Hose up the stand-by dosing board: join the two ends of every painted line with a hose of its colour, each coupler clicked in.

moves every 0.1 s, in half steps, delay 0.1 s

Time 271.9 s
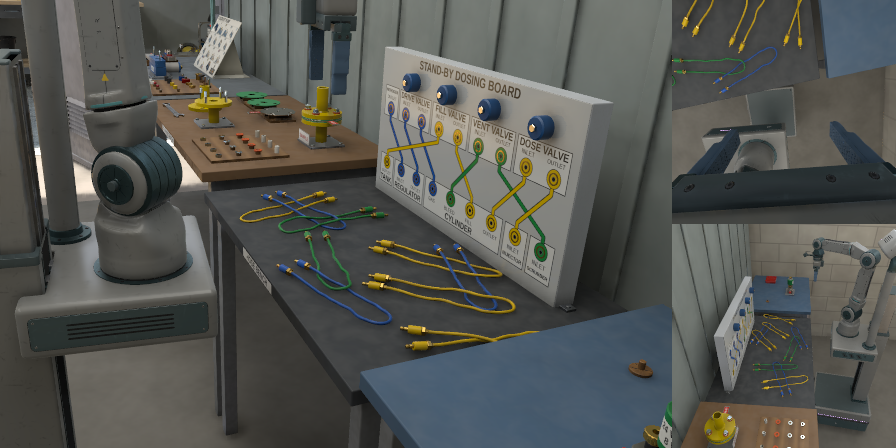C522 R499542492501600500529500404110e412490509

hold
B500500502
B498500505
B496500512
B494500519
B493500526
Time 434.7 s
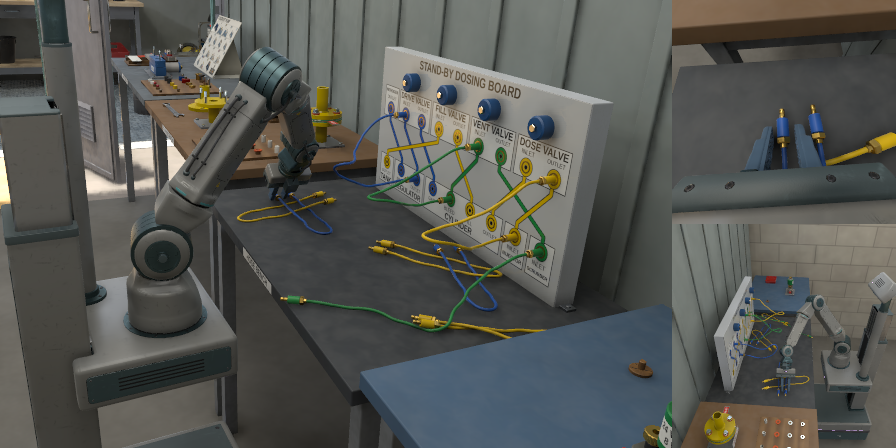C522 R467648665472578556589500545025e471553561

hold
hold
R500494500
R502460502500502500500
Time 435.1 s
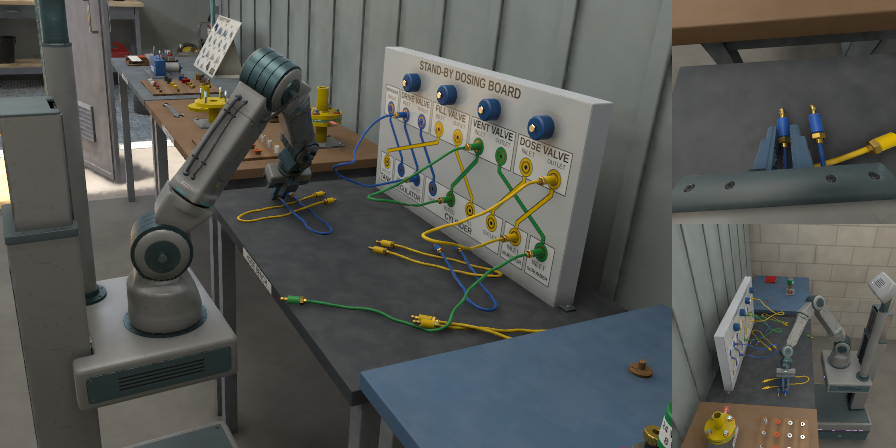C522 R467648665472578556589500545014e471553561

R508426501500506500500
R523410502500518500500
R537422503500530500500
R546442506500538500500
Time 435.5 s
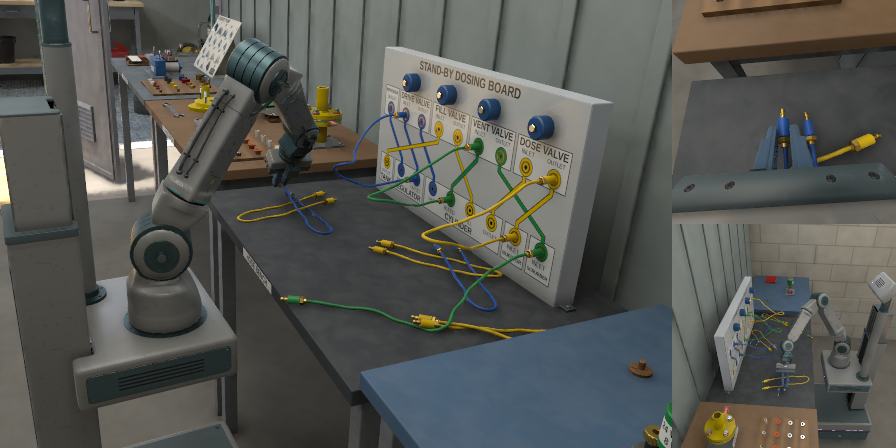C522 R469637665475578557592500540014e464548558

R548460505500540500500
R549474503500540500500
R551482501502540500500
R551486499502540500500
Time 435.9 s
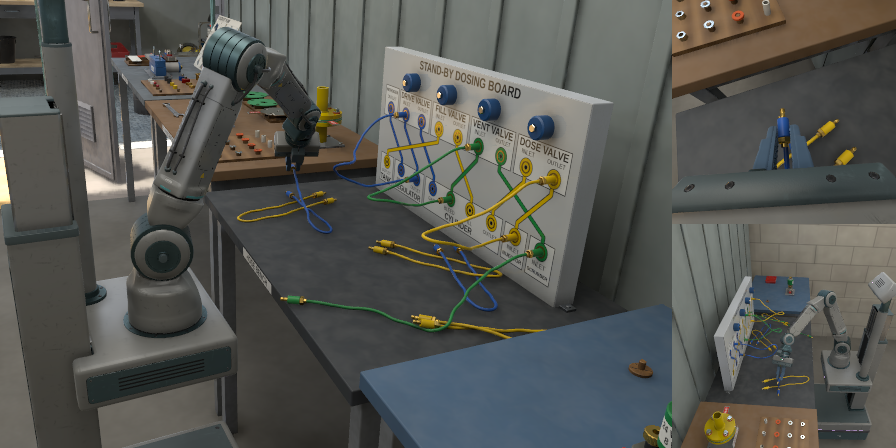C522 R478627666491578562599500514014e454543556

R550490497500542500500
R550492497500542500500
R552494494500540498500
R553494492500540498500
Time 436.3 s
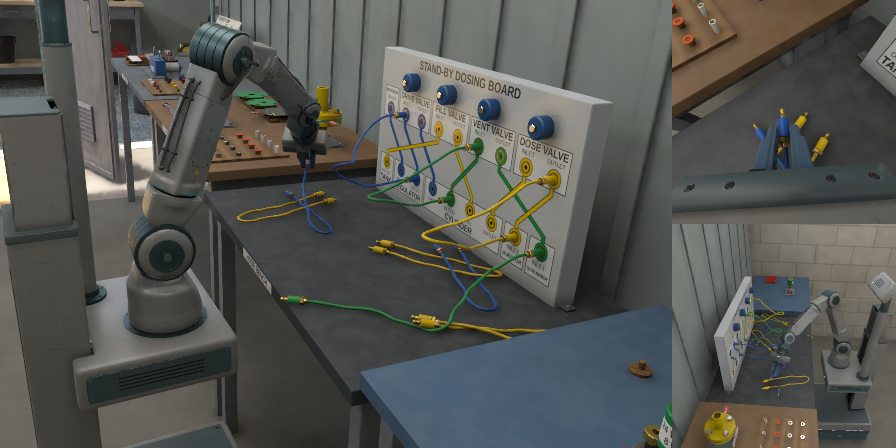C522 R488625666509578563599501486014e448541558

R551496490500540500500
R551498490500540500500
R553500488500540498500
R553500488500542498500
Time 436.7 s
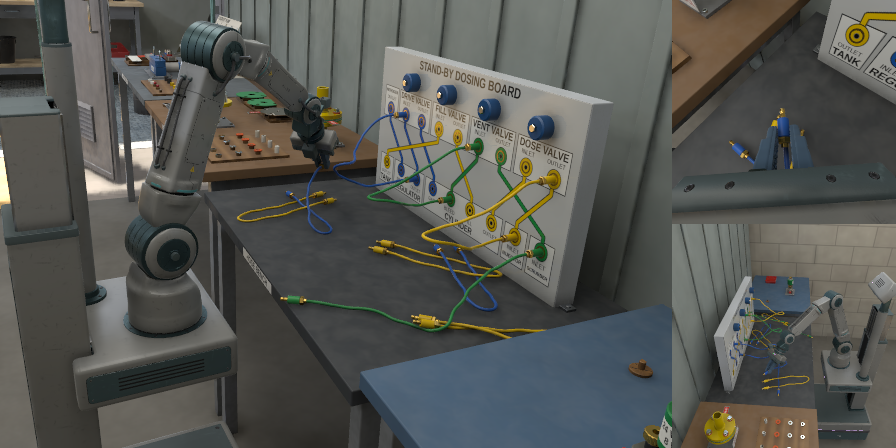C522 R499624664525577558591501459014e444541561

R551502489500542500500
R553502488502542500500
R552502486500540498500
R552502486500540498500
